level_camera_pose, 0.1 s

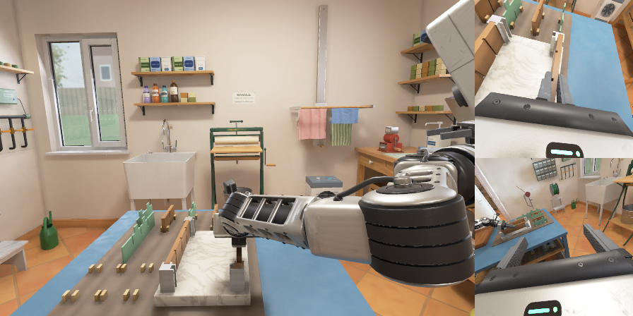R 659 80 854, -93 17 32, 32 0 95, 110. L -2 308 629, -1 60 80, 100 1 0, 12. Base. Camera 403, 0 17 99, 100 2 0
R665520463407517532532500595110 L499577407499560580600501500012 B500500500

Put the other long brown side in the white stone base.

L499578407499560580600501500000
